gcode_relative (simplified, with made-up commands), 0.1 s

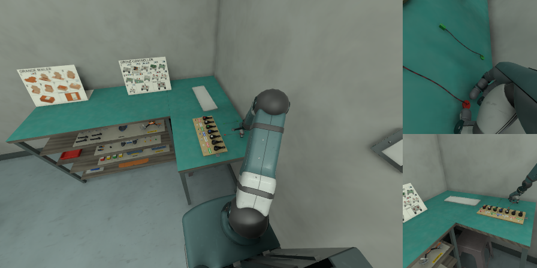R 572 -292 -3, -8 -7 -99, 92 -39 -4, 11, tips 17 28 107, 18 65 108, 7 44 74. Base. Head -14 49. Camera 15 153 747, 64 -16 -75, -25 -97 0

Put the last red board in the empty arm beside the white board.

G91 G1 X0.0 Y0.0 Z0.0 A0.0 B0.0 C0.0 S10.1
M100 (thumb) 0.0 2.5 -0.5
M100 (index) -0.1 -3.2 0.2
